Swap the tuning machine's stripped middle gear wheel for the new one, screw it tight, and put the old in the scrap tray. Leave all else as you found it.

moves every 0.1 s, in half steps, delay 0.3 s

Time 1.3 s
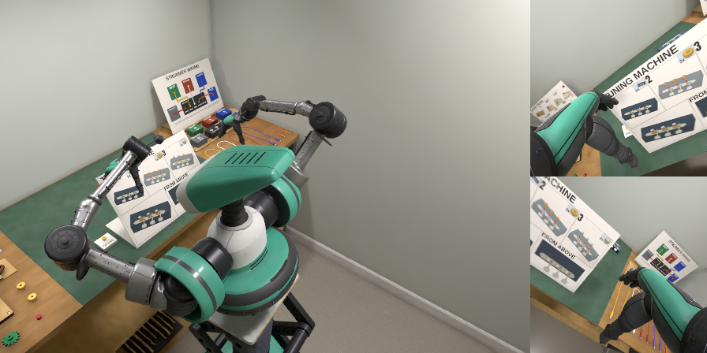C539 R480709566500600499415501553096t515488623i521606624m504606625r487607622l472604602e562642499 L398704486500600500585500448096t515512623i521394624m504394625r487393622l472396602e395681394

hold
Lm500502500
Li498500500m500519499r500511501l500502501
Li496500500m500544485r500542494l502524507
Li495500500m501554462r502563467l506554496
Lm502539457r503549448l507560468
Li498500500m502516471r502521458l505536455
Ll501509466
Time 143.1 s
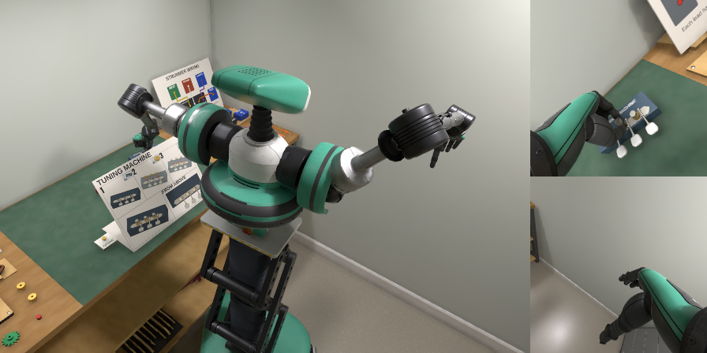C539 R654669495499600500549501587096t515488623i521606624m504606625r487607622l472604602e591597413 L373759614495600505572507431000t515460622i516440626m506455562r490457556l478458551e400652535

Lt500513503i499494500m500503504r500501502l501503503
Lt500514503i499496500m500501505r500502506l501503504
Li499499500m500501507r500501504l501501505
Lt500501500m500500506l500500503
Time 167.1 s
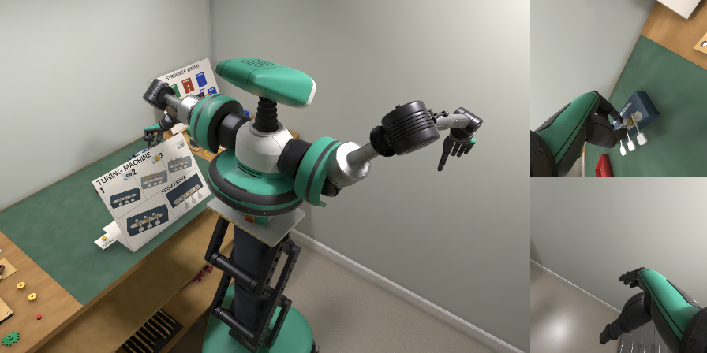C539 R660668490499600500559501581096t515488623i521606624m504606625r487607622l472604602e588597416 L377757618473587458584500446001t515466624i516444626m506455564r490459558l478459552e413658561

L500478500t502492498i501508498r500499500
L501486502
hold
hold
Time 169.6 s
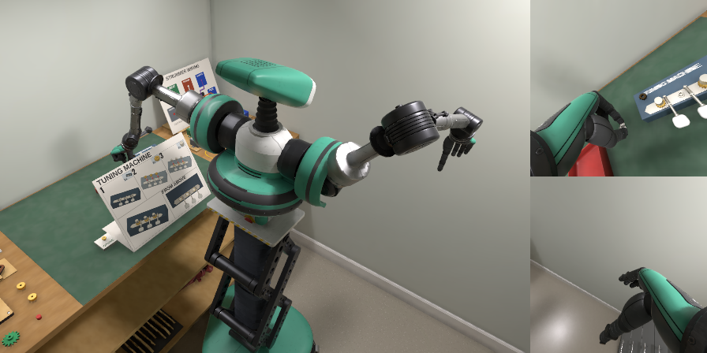C539 R660668490499600500559501581096t515488623i521606624m504606625r487607622l472604602e588598416 L356763589500600498588500452001t516466625i516444626m506455564r490458558l478459552e406643547

hold
hold
L500504500
L500508500
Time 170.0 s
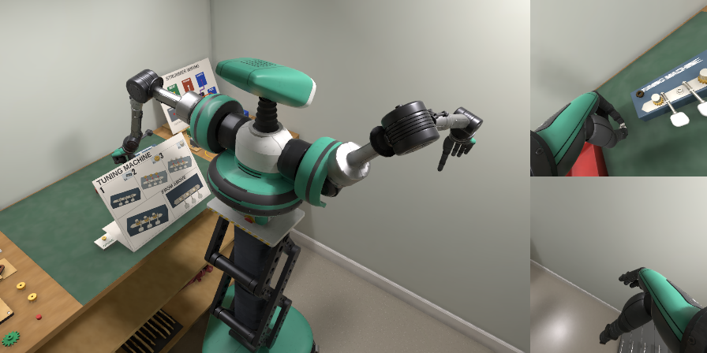C539 R660668490499600500559501581096t515488623i521606624m504606625r487607622l472604602e588597416 L356765589499600498588500452001t516466625i516444626m506455564r490458558l478459552e406644547

L500512500
L500510500
L500506500
hold
hold
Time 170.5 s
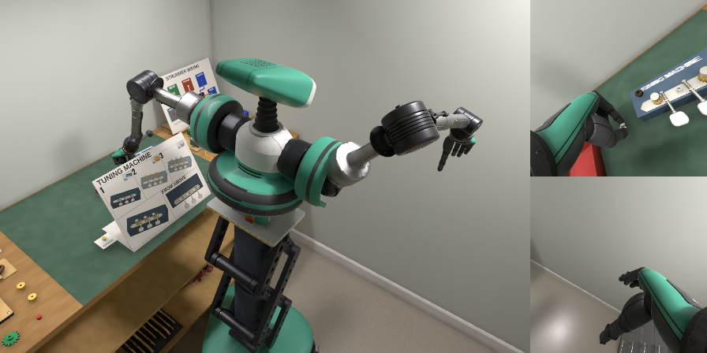C539 R660668490499600500559501581096t515488623i521606624m504606625r487607622l472604602e588597416 L356766589499600498588500452001t516466625i516444626m506455564r490458558l478459552e406645547

hold
Lt501495499i501504499
Lt500499500i500501500
Lt500501500i500499500
Lt500502500i500499500
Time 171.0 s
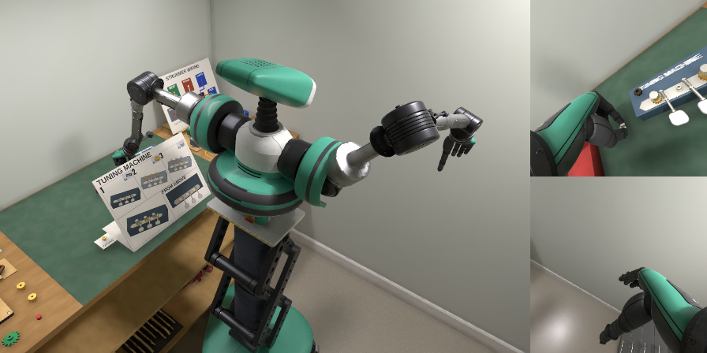C539 R660668490499600500559501581096t515488623i521606624m504606625r487607622l472604602e588597416 L356767589499600498588500452001t516466625i516444626m506455564r490458558l478459552e406646548

Lt500502500i500498500
Lt500503500i499497500
Lt500506499i499491499m500500502r500501502l500501502
Lt500504499i499493499m500503504r500502504l501502503
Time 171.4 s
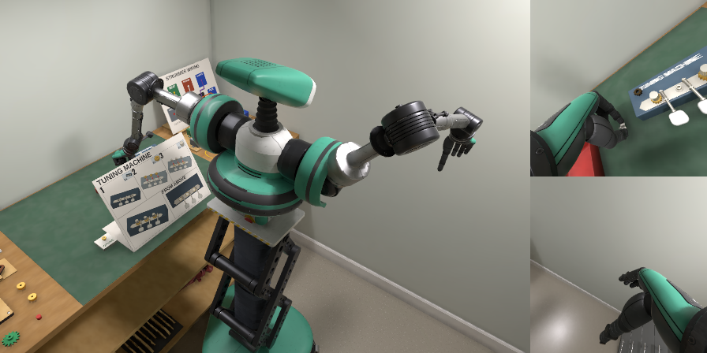C539 R660668490499600500559501581096t515488623i521606624m504606625r487607622l472604602e588597416 L356767589499600498588500452005t515468625i516442627m506455564r490458558l478459552e406646548

Lt500501500m500502505r500503504l501501505
Li500499500m500500503r500502503
Lm500500502r500500502l500500503
Lm500500502r500500502
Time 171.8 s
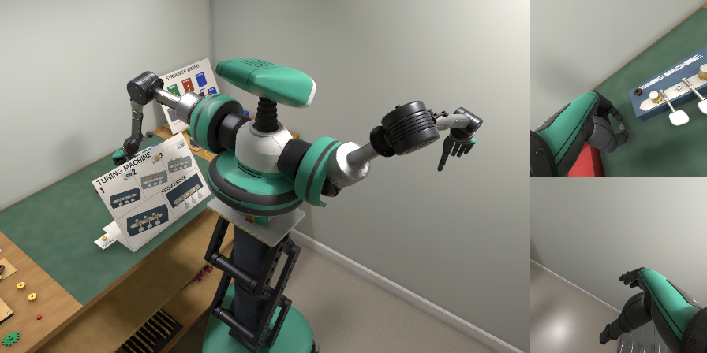C539 R660668490499600500559501581096t515488623i521606624m504606625r487607622l472604602e588597416 L356767589499600498588500452012t515473624i515434626m506458568r490460561l479461556e406646548

Lm500500502r500500502l500500502
Lm500500502r500500502
Lm500500502
Lm500500502r500499501
hold
Lm500499502
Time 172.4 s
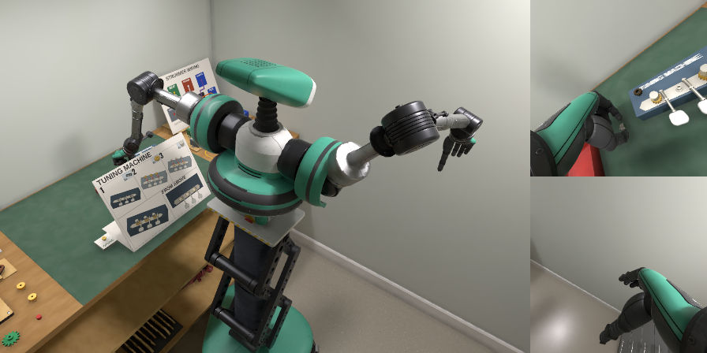C539 R660668490499600500559501581096t515488623i521606624m504606625r487607622l472604602e588597416 L356767589499600498588500452011t515472625i516434626m506457573r490460566l479461560e406646548

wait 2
L500490500
L500480500498500501500
L501480502491502505500
L504488502481504511500
L505496504477504516500
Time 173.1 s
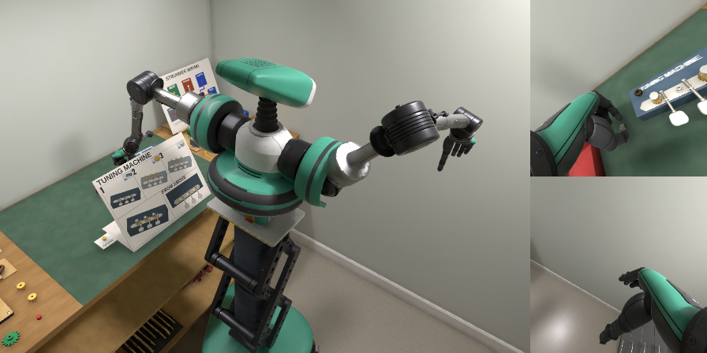C539 R660668490499600500559501581096t515488623i521606624m504606625r487607622l472604602e588597416 L356766589499600498588500452011t515472625i516434626m506457574r490460566l479461560e406645547

L505500504474504515500
L505500504474504515500
L502500503474504515500
L504500502474504515500
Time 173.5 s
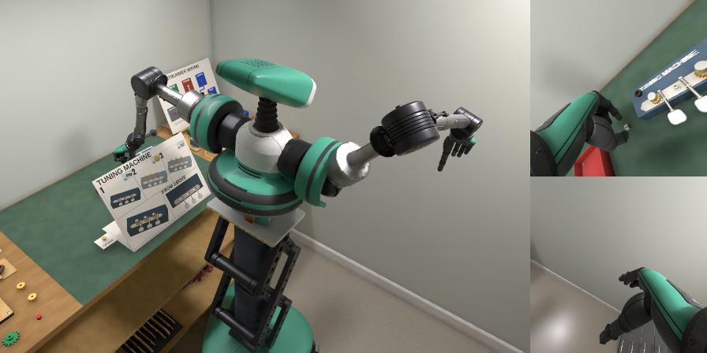C539 R660668490499600500559501581096t515488623i521606624m504606625r487607622l472604602e588597416 L356764589490598486587501450011t515472625i516434626m506457574r490460566l479461560e408643552

L504500502474504515500
L505500504475504517500
L505502504475504517500
L504502502474504515500
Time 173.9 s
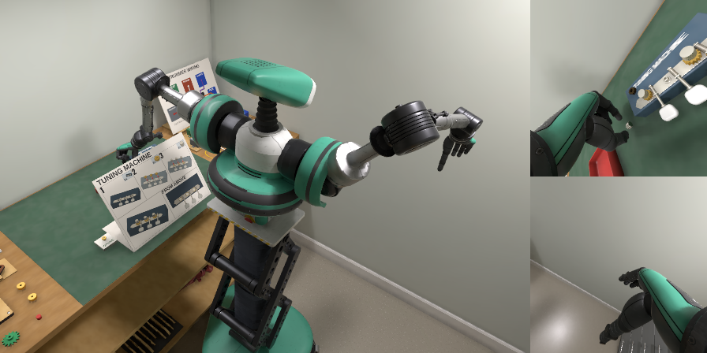C539 R660668490499600500559501581096t515488623i521606624m504606625r487607622l472604602e588597416 L356764589479592468585501448011t515472625i516434626m506457574r490460566l479461560e410645555

L504502502474504515500
L504500502474504515500
L502500503476504514500
hold
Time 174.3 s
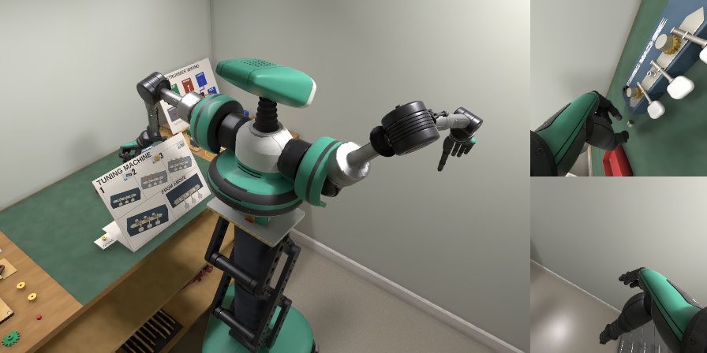C539 R660668490499600500559501581096t515488623i521606624m504606625r487607622l472604602e588597416 L357763589467580451583500445011t515472625i516434626m506457574r490460566l479461560e411652557

L501500502495500503500
hold
L502500499
hold
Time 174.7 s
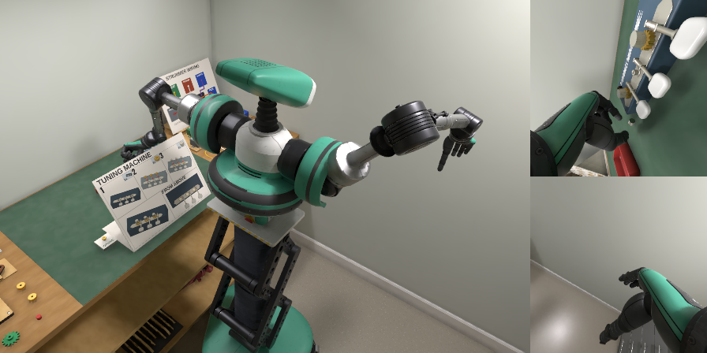C539 R660668490499600500559501581096t515488623i521606624m504606625r487607622l472604602e588597416 L357763589461572442583500444011t515472625i516434626m506457574r490460566l479461560e411656558

hold
hold
L501510502
L501518502
L501520502
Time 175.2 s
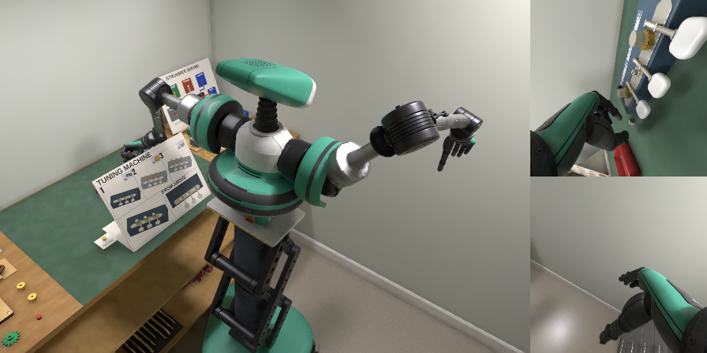C539 R660668490499600500559501581096t515488623i521606624m504606625r487607622l472604602e588597416 L357763589461572442583500444011t515472625i516434626m506457574r490460566l479461560e411656558

L498516501501502502500
L500516500
L500512500
L500508500
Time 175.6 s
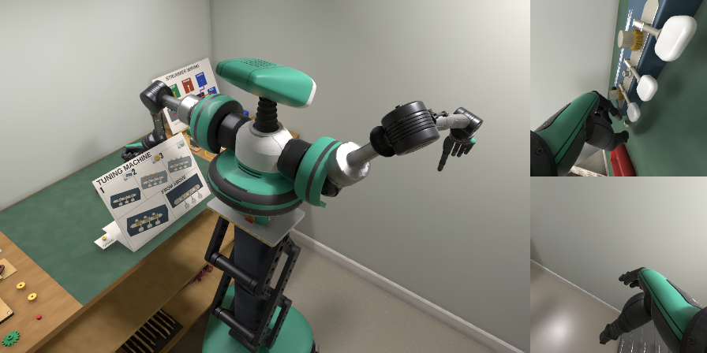C539 R660668490499600500559501581096t515488623i521606624m504606625r487607622l472604602e588597416 L357767589461572443582500443011t515472625i516434626m506457574r490460566l479461560e412660558

hold
hold
hold
Lt500494500i500506500
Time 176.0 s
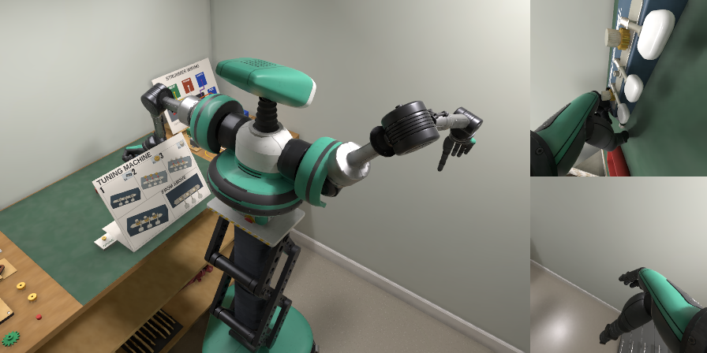C539 R660668490499600500559501581096t515488623i521606624m504606625r487607622l472604602e588597416 L357769589460572443582500443011t515472625i516434626m506457574r490460566l479461560e412662559

hold
Lt500494500i500506500
Lt500494500i501506500
Lt500495500i501506500
Lt500497499i501504499
Lt501493497i501508497m500500498r500500498l500500498
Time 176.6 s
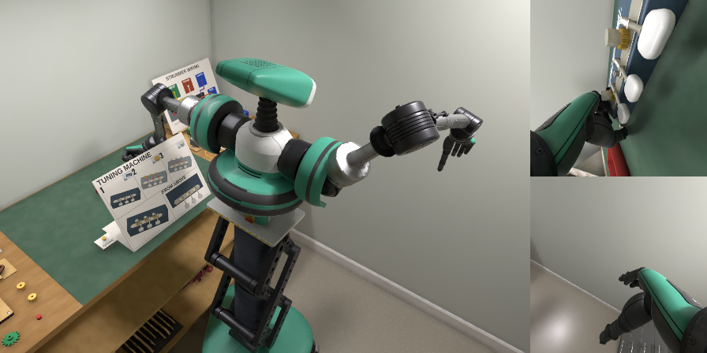C539 R660668490499600500559501581096t515488623i521606624m504606625r487607622l472604602e588597416 L357769589460572443582500443002t515466625i516440626m506457574r490460566l479461560e412662559

Lm500500497r500500497
Lt501491498i501509498m500500497r500500497l501500497
Lt501493498i501507498m500500497r500500497
Li501506498m500500497l501500498
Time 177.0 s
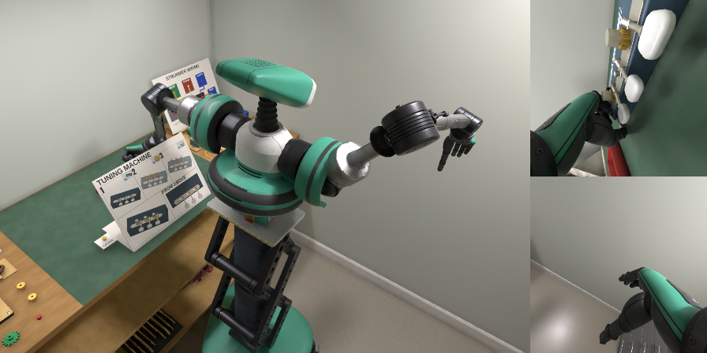C539 R660668490499600500559501581096t515488623i521606624m504606625r487607622l472604602e588597416 L357769589460572443582500443001t515465625i516442626m506456573r490460565l478461559e412662559

Lt501494498m500500497r500499498l500499498
hold
L500498500
L500494500
L500488500
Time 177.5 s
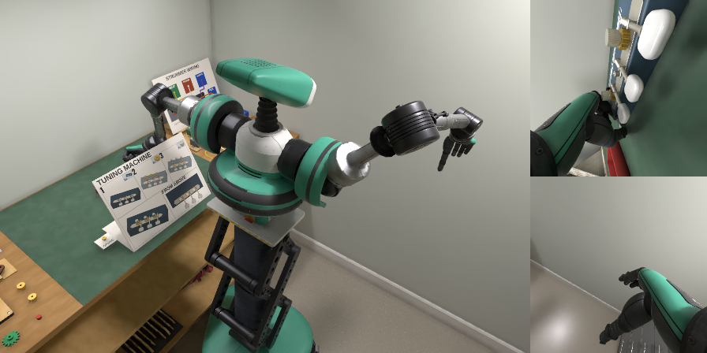C539 R660668490499600500559501581096t515488623i521606624m504606625r487607622l472604602e588597416 L357769589460572443582500443001t515465624i516442626m507456568r490459561l479460555e412662559

L500484500
L500478500
L500470500
L500462500
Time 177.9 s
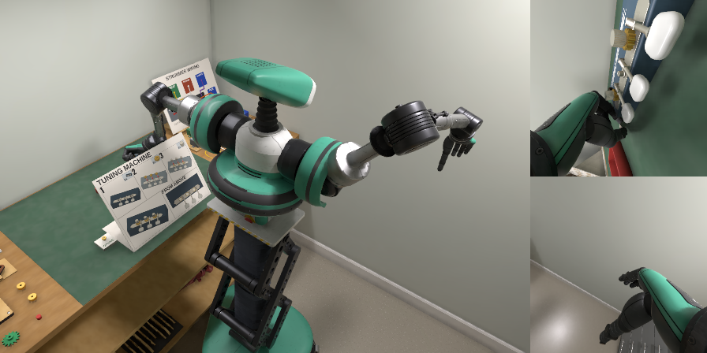C539 R660668490499600500559501581096t515488623i521606624m504606625r487607622l472604602e588597416 L357767589460572443582500443001t515465624i516442626m507456568r490459560l479459555e412660558

L500454500
L501448502
L503446501
L500446500
